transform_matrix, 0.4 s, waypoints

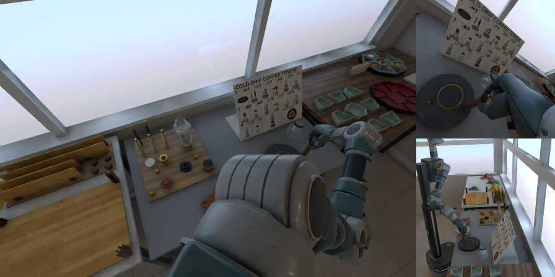R -89 -679 166, 2 -1 -100, 58 -82 2, 5, tips 15 33 125, 16 62 126, 6 45 69, -10 42 62, -21 41 56. Base. Head -61 53. Camera 83 -72 804, 29 -53 -80, -88 -48 0
matrix: 0.818 0.576 0.018 -0.089 0.576 -0.817 -0.014 -0.679 0.007 0.022 -1.000 0.166; gripper: 0.005; thumb: 0.015 0.033 0.125; index: 0.016 0.062 0.126; middle: 0.006 0.045 0.069; ring: -0.010 0.042 0.062; little: -0.021 0.041 0.056
base: 0.000 0.000 0.000
head: -1.070 0.921

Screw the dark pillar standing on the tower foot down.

matrix: 0.818 0.575 0.018 -0.088 0.576 -0.818 -0.013 -0.679 0.007 0.021 -1.000 0.166; gripper: 0.011; thumb: 0.008 0.030 0.125; index: 0.022 0.066 0.126; middle: 0.006 0.045 0.068; little: -0.021 0.041 0.055
base: 0.000 0.000 0.001
head: -1.069 0.921
